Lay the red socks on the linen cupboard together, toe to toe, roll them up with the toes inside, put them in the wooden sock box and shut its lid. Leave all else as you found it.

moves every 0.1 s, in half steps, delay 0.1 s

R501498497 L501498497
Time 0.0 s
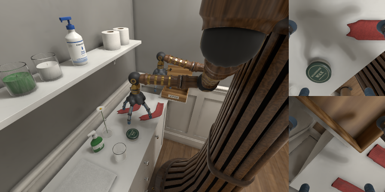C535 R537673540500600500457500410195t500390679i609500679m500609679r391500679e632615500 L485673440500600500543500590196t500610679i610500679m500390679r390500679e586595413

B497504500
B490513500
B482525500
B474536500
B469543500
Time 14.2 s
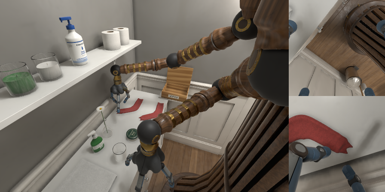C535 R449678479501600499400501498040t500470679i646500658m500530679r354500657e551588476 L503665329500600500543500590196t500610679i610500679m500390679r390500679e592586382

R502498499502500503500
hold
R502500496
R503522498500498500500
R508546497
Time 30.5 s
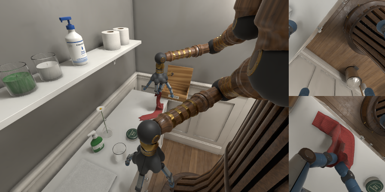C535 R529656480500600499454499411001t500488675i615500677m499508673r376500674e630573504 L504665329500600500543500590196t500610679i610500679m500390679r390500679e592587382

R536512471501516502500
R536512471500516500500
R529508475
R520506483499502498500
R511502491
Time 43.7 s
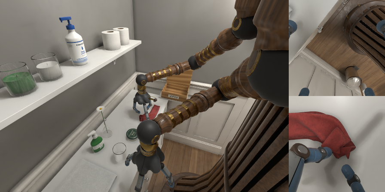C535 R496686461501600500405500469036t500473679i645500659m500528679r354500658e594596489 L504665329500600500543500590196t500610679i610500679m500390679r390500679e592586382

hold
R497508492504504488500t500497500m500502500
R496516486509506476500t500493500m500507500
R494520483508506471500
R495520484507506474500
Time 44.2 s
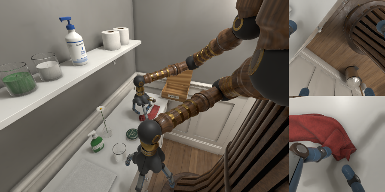C535 R496689459509600503405510472040t500470679i645500659m500530679r354500658e586596487 L504665329500600500543500590196t500610679i610500679m500390679r390500679e592587382

R498522489507504484500
R500526493
R502526496
R503524498
R502516499
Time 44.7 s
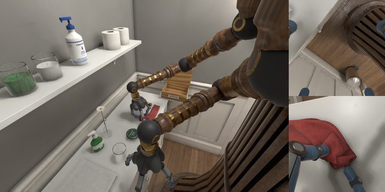C535 R495696457522597506406523475050t500466679i645500659m500535679r354500658e576598482 L504665329500600500543500590196t500610679i610500679m500390679r390500679e592586382

hold
hold
hold
hold
hold
hold
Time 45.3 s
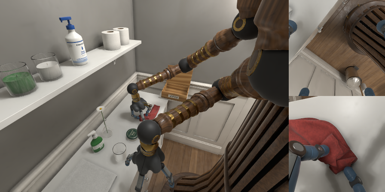C535 R495698457522597506406523475050t500466679i645500659m500535679r354500658e576598481 L504665329500600500543500590196t500610679i610500679m500390679r390500679e592586382

R503498498
Re496494505
hold
hold
Rt500503500m500497500
R503498498t500506500m500495500
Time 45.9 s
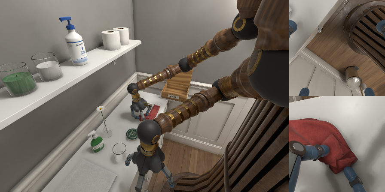C535 R496698457522597506406523475049t500466679i645500659m500535679r354500658e575598482 L504665329500600500543500590196t500610679i610500679m500390679r390500679e592587382

R506498499
R506498499t500506500m500495500
R504496500t500506500m500495500
R504498500t500506500m500495500
R504498500t500506500m500495500
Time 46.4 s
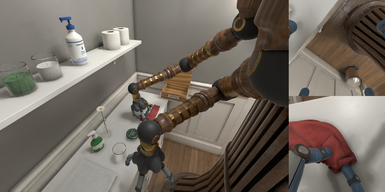C535 R497698458522597506406522475034t500475679i645500659m500528679r354500658e576598482 L504665329500600500543500590196t500610679i610500679m500390679r390500679e592587382

R506498499t500506500m500494500
Rt500506500m500494500
R505498497t500506500m500494500
R506498499t500506499m500494499
Rt500506499m500494499
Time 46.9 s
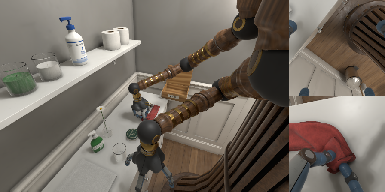C535 R498698458522597506406523475017t500484679i645500659m500521679r354500658e578598483 L504665329500600500543500590196t500610679i610500679m500390679r390500679e592587382

R504498500t500506500m500494500
R506494499498500501500t500505500m500495500
R510476501496500509500t500505500m500494500
R515458505495500519500t500506499m500493499
R520462506494500525500t500506500m500492499
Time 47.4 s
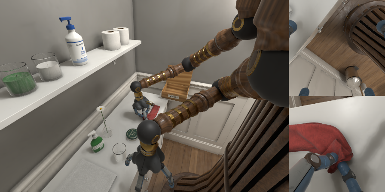C535 R499695459517598504405517475005t500491680i645500659m500515681r354500658e582598484 L503665329500600500543500590196t500610679i610500679m500390679r390500679e592587382

R521476503494500528500t500508500m500491498
R519486505493500530500t500506497i501500499m501490495r501500501
R520490506491500531500t500512494i498500501m501483491r505500504
R522494505490500532500t500517491i495500504m500476486r508500506
R524498504491500534500t500519490i492500506m500473484r508500506
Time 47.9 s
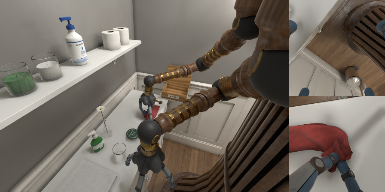C535 R504689461489599498404489475002t500492682i642500661m500514682r357500660e608599488 L504665329500600500543500590196t500610679i610500679m500390679r390500679e592587382

R531508509491500534500i493500505r508500506
R538520512491500534500i495500503r508500506
R534530509491500531500i499500501r508500505
R528534506492500529500i501500499r508500505
R515522502494500518500r508500505
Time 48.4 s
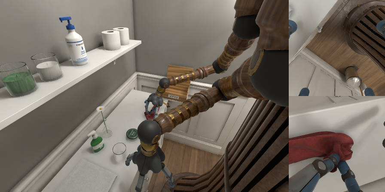C535 R511694463459591490412458477001t500494681i627500672m500515682r369500668e637601481 L504665329500600500543500590196t500610679i610500679m500390679r390500679e592587382

Rr507500504
Ri503500498r508500504
R500500500r508500504
R502500499
Rr505500503
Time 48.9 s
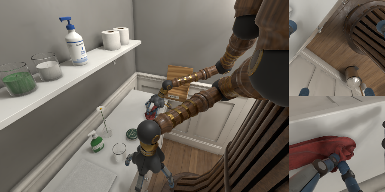C535 R512696463455588488414453478001t500494681i625500673m500515683r381500675e642601479 L503665329500600500543500590196t500610679i610500679m500390679r390500679e592587382

Ri505500496m500473484
R501498497501500494500t500506495m500484489r494500498
R499496498503500489500t500486499i514500490m500504495r480500489
R498496497504500488500t500474499i522500483m500519497
R500496496506500487500t500473499i520500484m500523499r484500489
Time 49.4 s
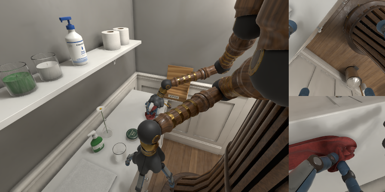C535 R512696464459591489412458477007t500488680i630500671m500514678r371500671e640601480 L504665329500600500543500590196t500610679i610500679m500390679r390500679e592587382

R500494496505500485500t500477499i512500490m500521501r488500490
R498494497503500486500t500492498i505500496m500509500r490500491
R499496498503500486500t500498499
R499496498503500486500i503500497r496500497
R500496496503500486500t500501500
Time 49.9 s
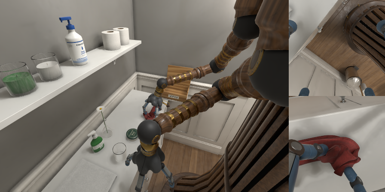C535 R512695464471596492408470476053t500463679i645500659m500536679r355500658e632601483 L504665329500600500543500590196t500610679i610500679m500390679r390500679e592587382

R500494496505500485500
R498478497506500482500
R495460496507500477500
R490454495508500471500
R482456494509500469500
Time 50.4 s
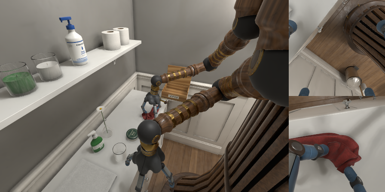C535 R512690463489599497404488475052t500464679i646500657m500536678r354500657e621599487 L504665329500600500543500590196t500610679i610500679m500390679r390500679e592587382

R477466493509496469500
R476478491510492470500
R476490491511488472500
R477496493512486474500
R477498493511486472500
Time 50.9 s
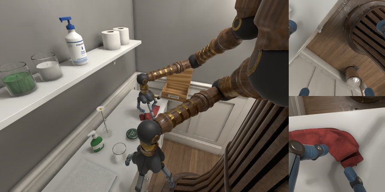C535 R506684463516599506407517469052t500464679i646500657m500536678r354500657e594594491 L503665329500600500543500590196t500610679i610500679m500390679r390500679e592587382

R477500493509486473500
R474500493510484475500
R477500493511484476500
R487500494508490486500
hold
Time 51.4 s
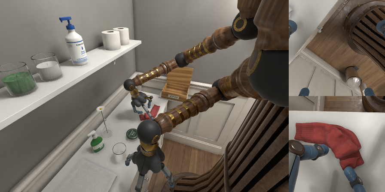C535 R500684462537591518419542459052t500464679i646500657m500536678r354500657e569590486 L503665329500600500543500590196t500610679i610500679m500390679r390500679e592587382

R502496499500500500500
hold
hold
hold
hold
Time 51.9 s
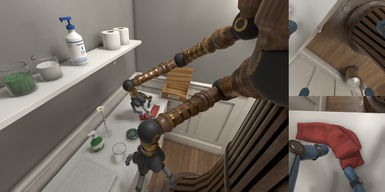C535 R500684462538591519419542459052t500464679i646500657m500536678r354500657e566590485 L504665329500600500543500590196t500610679i610500679m500390679r390500679e592586382

hold
R500500496
hold
R501498497
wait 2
R492508495497510511500t500505500m500495500
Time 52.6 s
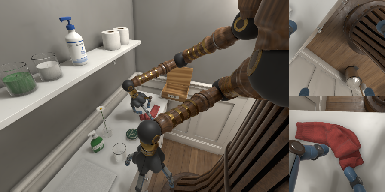C535 R500684462538591519419542459052t500464679i646500657m500536678r354500657e566590485 L504665329500600500543500590196t500610679i610500679m500390679r390500679e592587382

R484518493494520520500t500511500m500490500
R483522492493524523500t500512500m500489500e535520499
R483524492491524524500t500502499m500498499e537520498
R483526492491522524500t500505498i497500503m500492497r502500502
R485526491493522523500t500502500i501500500m500496500r501500500
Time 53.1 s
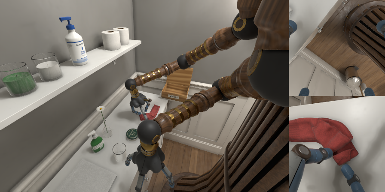C535 R496689460525596509408527472032t500475679i646500657m500527679r354500657e574594485 L504665329500600500543500590196t500610679i610500679m500390679r390500679e592586382

R489526493496516517500t500504499i499500501m500495499r501500501
R494528494498506508500t500506497i496500503m500492496r504500503
R498530497t500499501i501500499m500502501r497500497
R501528497t500502500i502500499m500497499r498500498
R501516497t500505498i501500499m500492497r505500504
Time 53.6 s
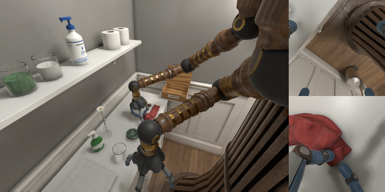C535 R492698459515599503403515482023t500479677i641500662m500521676r357500660e579600481 L504665329500600500543500590196t500610679i610500679m500390679r390500679e592586382

Rt500499501i504500497m500503502r498500499
Rt500501500i500500499m500498500r501500501
Rt500504499i495500504m500495498r505500504
Ri491500507r508500506
Rt500503499i493500506m500496499r508500506
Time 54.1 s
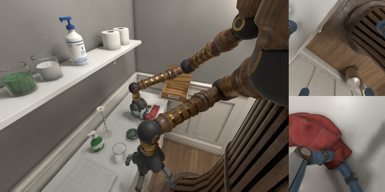C535 R493700459514599503403515482017t500481677i640500662m500518676r358500661e579600481 L504665329500600500543500590196t500610679i610500679m500390679r390500679e592586382

Rt500499501i497500502m500502502r508500506
Rt500501500i501500499m500500501r508500505
Rt500505497i501500499m500493496r508500505
R501500497t500508496i496500502m500490494r508500505
Ri493500504m500491495r508500505
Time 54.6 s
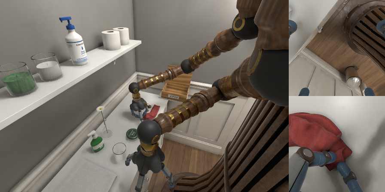C535 R492700459514599503403515482007t500486675i633500668m500513675r371500670e579600481 L504665329500600500543500590196t500610679i610500679m500390679r390500679e592586382

Rt500503499i492500505m500495498r508500504
Ri492500505
Rt500503498i493500504r504500502
R502500499t500504498m500495497r504500502
hold
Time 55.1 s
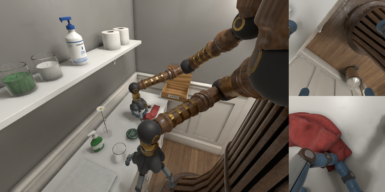C535 R492700459514599503403515482000t500489674i623500674m500509673r381500675e579600481 L504665329500600500543500590196t500610679i610500679m500390679r390500679e592586382

Ri498500501
Ri498500501m500494497
hold
R501500497t500504498
Ri499500500
R506490499500500504500t500505498
R514472500498500513500i499500500
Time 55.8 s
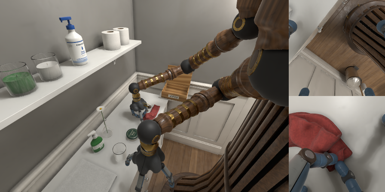C535 R492701459514599503403515482000t500489675i618500676m500509673r384500677e579600481 L504665329500600500543500590196t500610679i610500679m500390679r390500679e592586382

R522462501497500518500i498500501
R527466502495500522500t500505497m500493496e576500521
R530476503494500525500
R528484504494500528500i499500500
R528488504495500529500
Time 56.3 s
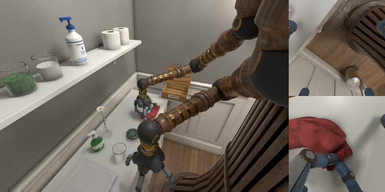C535 R498693460497600500402497481000t500490675i616500677m500509674r384500677e599601485 L504665329500600500543500590196t500610679i610500679m500390679r390500679e592586382

R530492503495500529500
R534498502493500530500
R541506505493500530500
R541512505495500529500
R533520503495500529500
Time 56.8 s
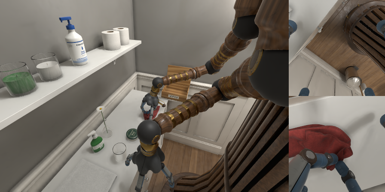C535 R505692461469595494407468482000t500490675i616500677m500509674r384500677e628603482 L504665329500600500543500590196t500610679i610500679m500390679r390500679e592587382

R521520499495500522500
R511512498497500511500
hold
R500498500
hold
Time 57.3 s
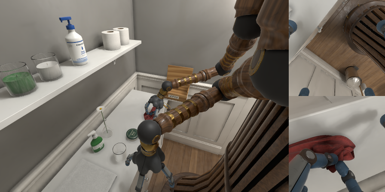C535 R509696462454588491413453484000t500490675i616500677m500509674r384500677e641603477 L504665329500600500543500590196t500610679i610500679m500390679r390500679e592587382

hold
hold
R503498498
R503498498
hold
